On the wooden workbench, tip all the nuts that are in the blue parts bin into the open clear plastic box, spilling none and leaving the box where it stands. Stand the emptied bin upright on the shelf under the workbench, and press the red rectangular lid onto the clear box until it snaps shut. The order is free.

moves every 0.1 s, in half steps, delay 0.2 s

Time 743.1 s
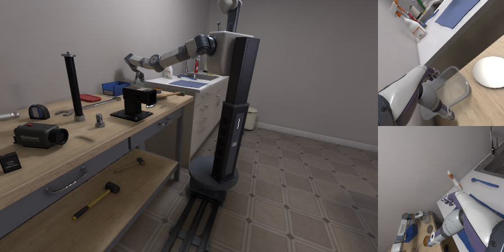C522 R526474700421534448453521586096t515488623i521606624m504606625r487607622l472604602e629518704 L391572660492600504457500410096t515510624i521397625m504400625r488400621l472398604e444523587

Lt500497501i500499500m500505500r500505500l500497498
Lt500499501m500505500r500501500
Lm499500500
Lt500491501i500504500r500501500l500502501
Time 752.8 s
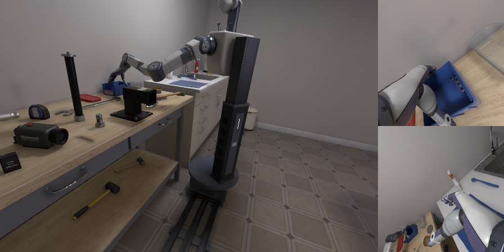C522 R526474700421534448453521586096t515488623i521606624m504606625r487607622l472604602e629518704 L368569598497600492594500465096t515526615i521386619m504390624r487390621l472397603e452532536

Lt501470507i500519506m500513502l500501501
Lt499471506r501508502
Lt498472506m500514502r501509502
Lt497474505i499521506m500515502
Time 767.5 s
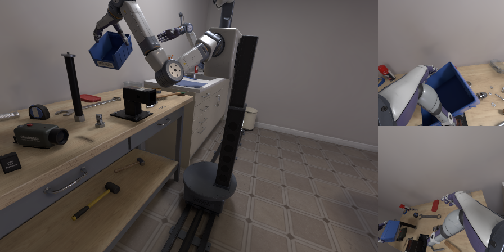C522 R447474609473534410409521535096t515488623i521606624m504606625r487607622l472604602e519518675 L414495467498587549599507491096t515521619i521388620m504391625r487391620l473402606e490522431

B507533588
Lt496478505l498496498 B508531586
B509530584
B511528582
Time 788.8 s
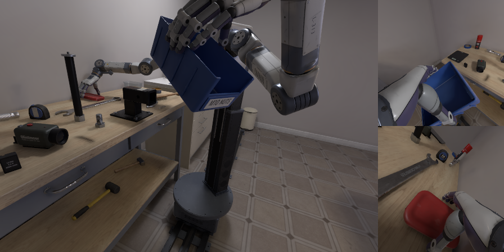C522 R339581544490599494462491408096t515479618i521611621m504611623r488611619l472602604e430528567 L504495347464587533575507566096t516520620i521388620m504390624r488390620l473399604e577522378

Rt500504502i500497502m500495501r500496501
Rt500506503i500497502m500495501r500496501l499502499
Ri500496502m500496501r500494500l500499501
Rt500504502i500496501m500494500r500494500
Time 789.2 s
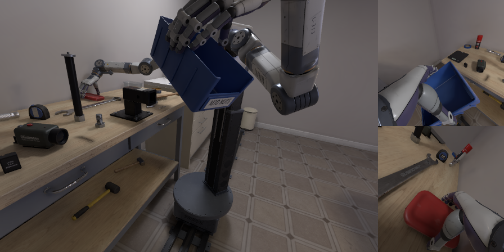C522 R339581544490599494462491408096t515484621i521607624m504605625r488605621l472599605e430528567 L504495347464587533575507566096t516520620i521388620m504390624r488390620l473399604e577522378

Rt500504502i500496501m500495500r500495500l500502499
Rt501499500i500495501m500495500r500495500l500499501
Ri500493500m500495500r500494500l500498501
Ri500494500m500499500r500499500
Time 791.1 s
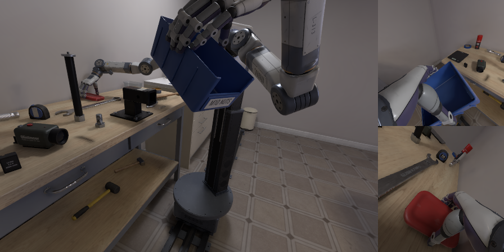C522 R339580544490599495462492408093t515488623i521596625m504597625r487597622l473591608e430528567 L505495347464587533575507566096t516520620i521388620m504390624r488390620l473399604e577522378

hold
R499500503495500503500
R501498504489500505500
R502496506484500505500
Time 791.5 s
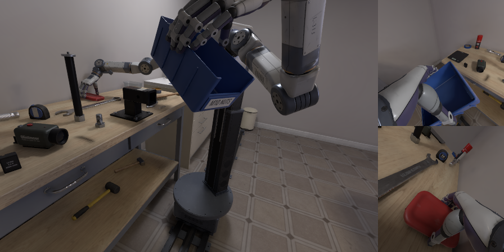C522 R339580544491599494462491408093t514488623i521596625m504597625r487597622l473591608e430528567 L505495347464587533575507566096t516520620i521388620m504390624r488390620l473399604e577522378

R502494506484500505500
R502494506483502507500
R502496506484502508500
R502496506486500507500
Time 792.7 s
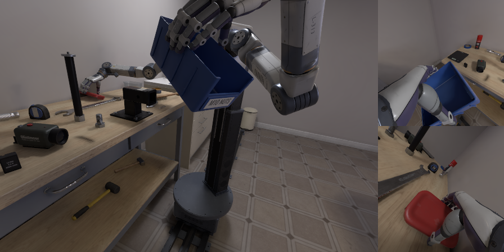C522 R340575545477594473466466412093t515489623i520597625m504597625r487597622l473591608e436537571 L504495347464587533575507566096t516520620i521388620m504390624r488390620l473399604e577522378

hold
hold
hold
R504480499
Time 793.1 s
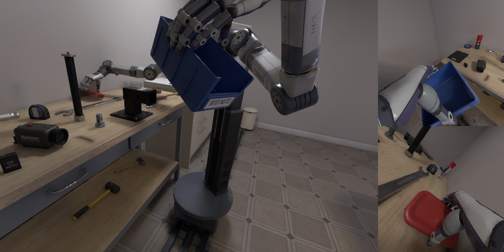C522 R341573546476593473466466412093t515488623i521596625m504597625r488597622l473591608e437537572 L504495347464587533575507566096t516520620i521388620m504390624r488390620l473399604e577522378

R509460503502500499500
R519446521507498496500
R528446539515494490500
R536458555523490487500t499539504r500494501
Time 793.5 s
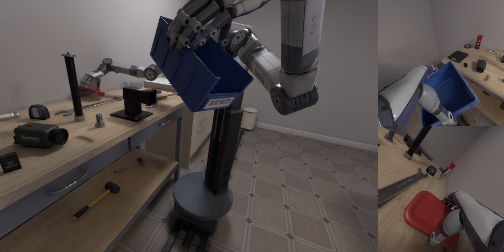C522 R343567547478594475466468411093t515488623i521596625m504597625r488597622l473591608e438538574 L504495347464587533575507566096t516520620i521388620m504390624r488390620l473399604e577522378

R541476562528488484500e499478534
R541486562530488483500
R536488555525490484500
R527490542520492487500
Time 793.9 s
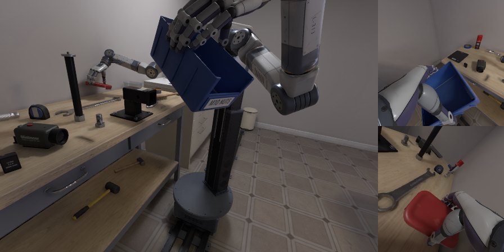C522 R351560559489599491471488405093t515488623i521596625m504597625r488597622l473591608e438534581 L504495347464587533575507566096t516520620i521388620m504390624r488390620l473399604e577522378

R520494530513494491500
R510496515508498495500
hold
R500500500
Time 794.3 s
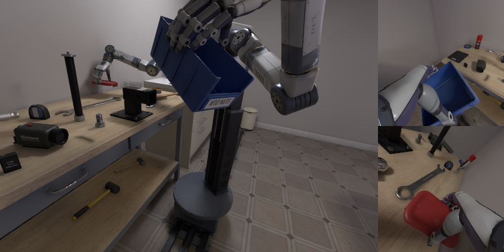C522 R356559566496600501474500403093t515488623i521596625m504597625r488597622l473591608e438531585 L504495347464587533575507566096t516520620i521388620m504390624r488390620l473399604e577522378

hold
hold
B497498498
B487491493
B475480486
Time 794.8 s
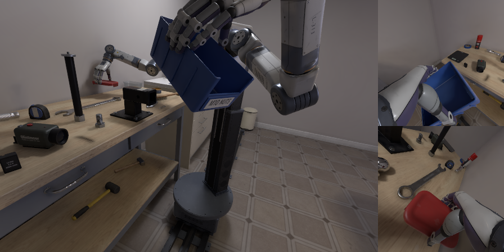C522 R356559567496600502474501404093t515488623i521596625m504597625r488597622l473591608e438531586 L504495347464587533575507566096t516520620i521388620m504390624r488390620l473399604e577522378

Rt498539504r501495500 B464471479
B457466475
B457464475
B463467478
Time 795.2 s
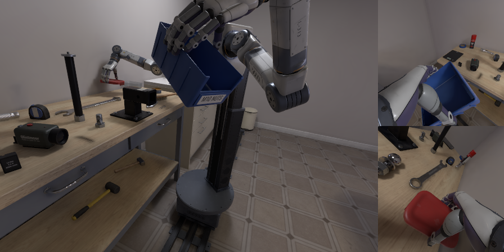C522 R366559592496600502469501405093t514488623i521596625m504597625r488597622l473591608e449531607 L502495365466587535579506562096t516520620i521388620m504390624r488390620l473399604e577522392

B472475483
B484486490
hold
hold
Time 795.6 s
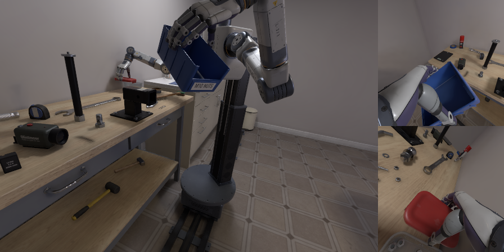C522 R376559618496600501464500407093t514488623i521596625m504597625r488597622l473591608e460531627 L501495384467587536581507558096t516520620i521388620m504390624r488390621l473399604e576522406

hold
hold
Rt500538504r500494501
hold
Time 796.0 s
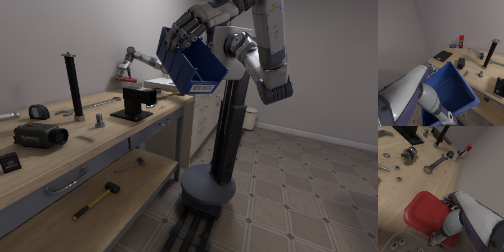C522 R375559616496600502464501407093t514488623i521596625m504597625r488597622l473591608e459531627 L500496382467587537581506558096t516520620i521388620m504390624r488390621l473399604e576522406

hold
hold
hold
hold
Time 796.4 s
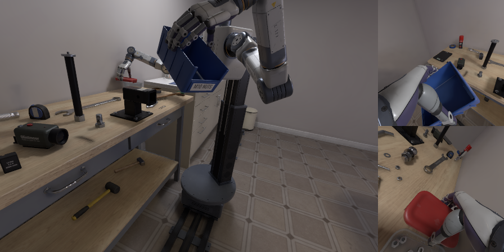C522 R376559617496600502464501407093t514488623i521596625m504597625r488597622l473591608e459531627 L500495383467587536581507558096t516520620i521388620m504390624r488390621l473399604e576522406

R507498522492500503500
R512496544484500505500
R520494571477500508500
R524494584472500511500
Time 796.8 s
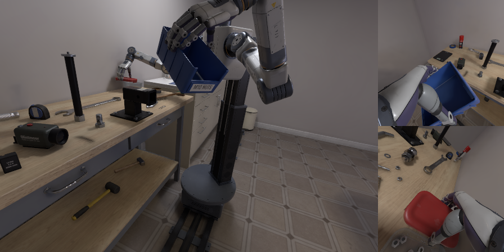C522 R377559620494600497464495407093t514488623i521596625m504597625r488597622l473591608e461531629 L500495383467587536581507558096t516520620i521388620m504390624r488390621l473399604e576522406

R527494592470500513500
R527496588472498511500 Li499524506m501517501l502499500
R520504571477498508500
R514516546484500505500
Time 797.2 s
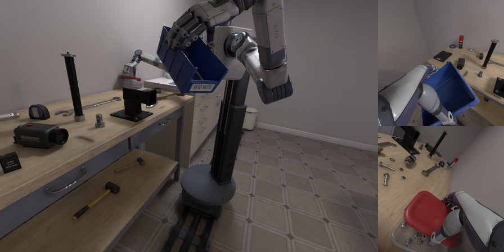C522 R382557637486596477466474410093t514488623i521596625m504597625r488597622l473591608e465527637 L500495383467587536581507558096t516520620i521388620m504390624r488390621l473399604e576522406

R505526523t501537504i500477501r500495500
R501530509
R498524497500500500500 Lm501517502l499498499
R497516492
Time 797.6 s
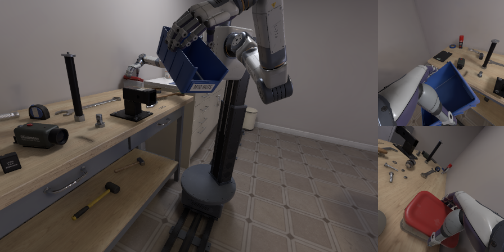C522 R383562643484594470466466412093t515488623i521596625m504597626r488597622l473591608e464524638 L500495383467587536581507558096t516520620i521388620m504390624r488390621l474400604e576522406

R497508488502500499500
R497504488503500498500
R496504491508500497500
R497506492514500496500
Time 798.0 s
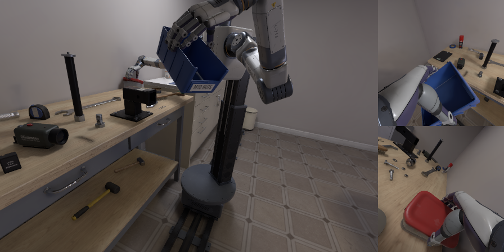C522 R383564641484594471466467412093t515488623i521596625m504596626r488597621l473591608e464525637 L500495383467587536581507558096t516520620i521388620m504390624r488390621l473399604e576522406

R497508492517500493500
R497510492519500492500
R497510492519500492500e498508489
R497510492519500492500
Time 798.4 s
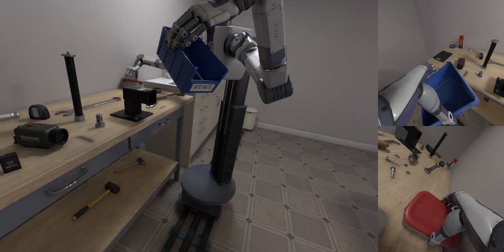C522 R382566640488598481465479409093t515488623i521596625m504596626r488596621l473591608e464526637 L500495383467587536581507558096t516520620i521388620m504390624r488390621l473399604e576522406

R497510492520500494500
R496510493522500493500
R498508494517500493500
R497508495513500494500
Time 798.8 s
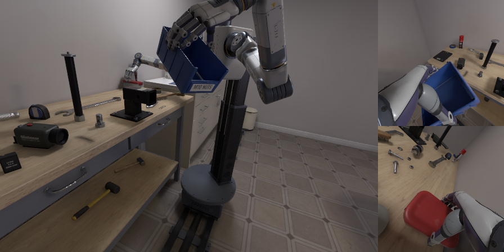C522 R382568639494600496464494407093t515488623i521596625m504596626r488596621l473591608e464528635 L500495383467587536581507558096t516520620i521388620m504390624r488390621l473399604e576522406

Rt499537504m501487499r500494501
R499502498
Li500524506l499499500
hold
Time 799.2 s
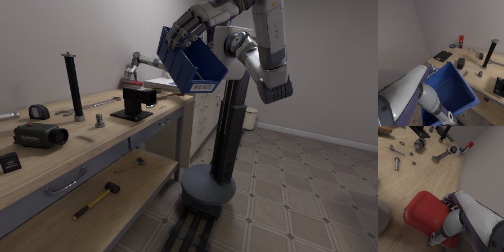C522 R381569638496600502464500407093t515488623i521596626m504596625r488596622l473591608e463528635 L500495383467587536581507558096t516520620i521388620m504390624r488390621l473399604e576522406

hold
R500510500
R500518500
R500526500
R500532500
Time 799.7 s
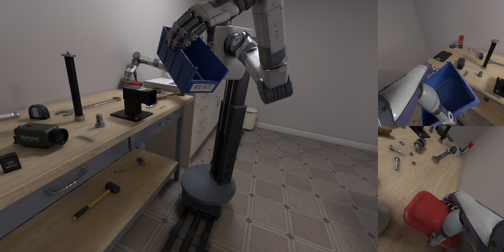C522 R381569638496600501464500407093t515487623i521595626m505596625r488596622l473591608e464528635 L501495383467587536581507558096t516520620i521388620m504390624r488390621l472399604e576522406

R500530500
Rt502544504i499480501m500488500r500496500
hold
R498526501
R498514501
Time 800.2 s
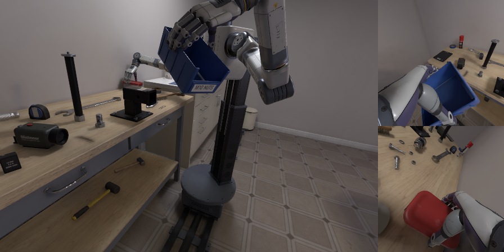C522 R382570638495600502464500407094t514487623i521595626m504596625r487596621l473591608e464528635 L501495382467587536581507558096t516520620i521388620m504390624r488390621l472399604e576522406

R500502500
R500492500r500494501
R500484500
R500482500
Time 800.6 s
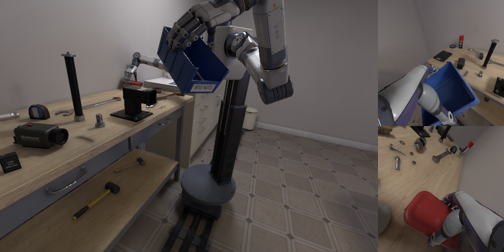C522 R382569638496600502464500407093t515488623i521596626m504596625r487596621l473591608e464528635 L500495383467587536582507558096t516520620i521388620m504390624r488390621l472399604e576522406

hold
hold
Rt499542503i500478500m500486499r501495500
hold
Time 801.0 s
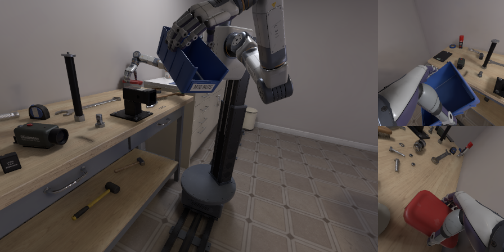C522 R382567638496600502464500407093t516488623i521596626m504596625r487596622l473591608e464527635 L500495383467587536581507558096t516520620i521388620m504390624r488390621l472399604e576522406

R500502500
R500506500
R502510499
R500512500
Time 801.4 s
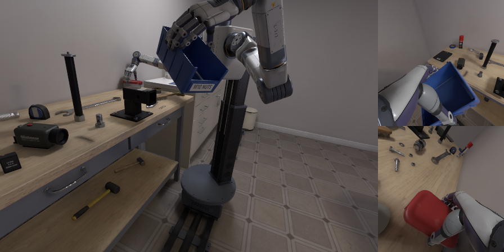C522 R381568638496600501464500407093t515489623i521596625m504596625r488596621l473591608e464527635 L500495383467587536581507558096t516520620i521388620m504390624r488390621l472399604e576522406

R500508500t498542503r500494501
hold
hold
hold
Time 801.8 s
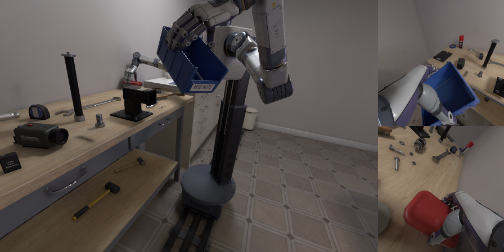C522 R382569638496600502464500407093t515489623i521596625m504596625r487597622l473591608e464528635 L500495383467587536581507558096t516520620i521388620m504390624r488390621l472399604e576522406

hold
hold
R501504502
hold
Rt497541503m501486500r501495500
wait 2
R498504501t499535504i499481501m500488500
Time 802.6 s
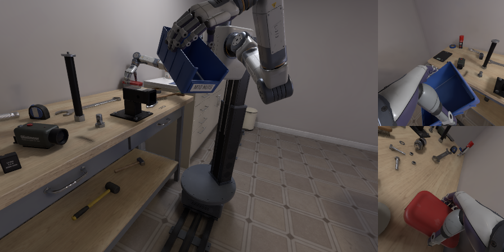C522 R382569638496600502464500407093t514489623i521596625m504597625r488597621l473591608e464528635 L500495383467587536581507558096t516520620i521388620m504390624r488390621l472399604e576522406

Rt499514503i500492501m500495500r500498500
Rt500499500i500501500m500501500r500501500l500501500
Rt500497498i500503500m500503500r500503500l500503499
Rt500495497i500505500m500505500r500505500l500505498
Rt500491494i500518493m500517495r500517495l499517491
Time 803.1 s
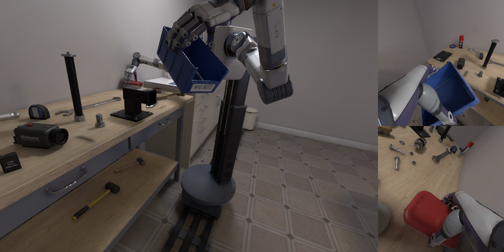C522 R382569638496600502464500407096t514485622i521598625m504598625r488599621l473592608e464528635 L500495383467587536581507558096t516520620i521388620m504390624r488390621l472399604e576522406

R500500500t501483489i500519491m500519493r500515495l500521487
Rt500488492r500513495
Rt500497498r500508496l500509493
Rt499503503l499504497
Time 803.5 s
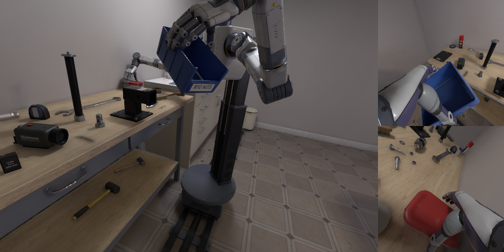C522 R381570638496600501464500407096t514470612i521617617m504617619r488615616l472612597e464528635 L500495383467587536581507558096t516520620i521388620m504390624r488390621l472399604e576522406

hold
Rt501502500
Rt501502500
hold
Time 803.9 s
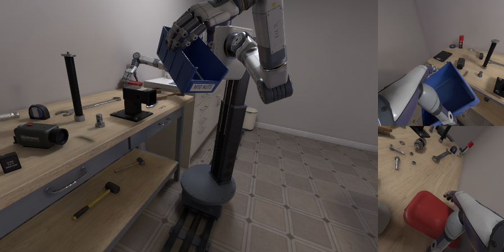C522 R381570638496600501464500407096t514474615i521619616m504619618r488620614l472616594e464528635 L500495383467587536581507558096t516520620i521388620m504390624r488390621l472399604e576522406

hold
hold
R503480501 L511518502497500499500e517512508
R506458498 L522542505494500499500e534528519
R511440498497502502500 L538568506492502496500e536552534
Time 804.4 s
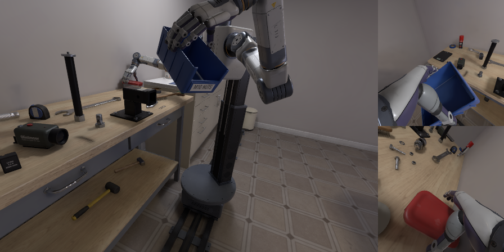C522 R382568638496600501464500407096t515476615i521619616m504619618r488620614l472616594e464528635 L501496383467588536581507558096t516520620i521388620m504390624r488390621l472399604e577522406

R515436497492502505500e511504510 L549584509489502495500
R517444501483504511500 L554594510488502496500
R521456503474508515500 L554602510487502494500
R523462506468510516500 L555602511488504493500
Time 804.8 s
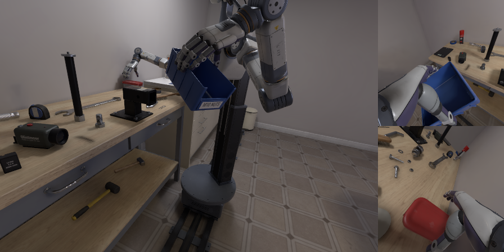C522 R384556638492600496463493407096t515476615i521619616m504619618r488620614l472616594e467529638 L510513384469590530582509556096t516520620i522388620m504390624r488390621l472399604e584536415

R523464506467510519500 L558600512487504492500
R525464505467508519500 L560598511487502492500
R525462502467510519500 L562596510487502492500
R527458504467510519500 L566592509487502492500
